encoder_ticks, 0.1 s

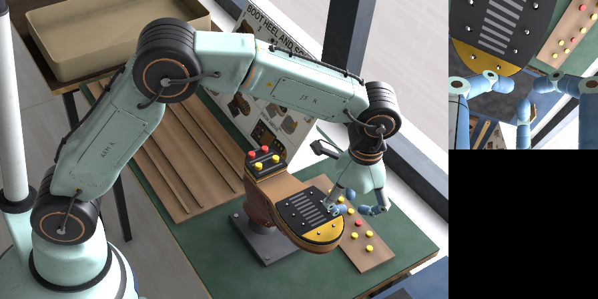R joints 30 19 85 5 68 -28, 444 -253 1059, 0 0 -100, 100 -6 0, 27, tips 0 -21 133, 19 11 133, -18 11 133. Torso joints 249. Base. Camera -129 -738 1947, 35 60 -72, 86 -50 1
2391,2269,3016,2102,2818,1730,27,0,-21,133,19,11,133,-18,11,133,249,0,0,2048

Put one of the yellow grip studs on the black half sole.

2350,2355,2895,2098,2848,1891,26,0,-21,133,19,11,133,-19,11,133,249,0,0,2048
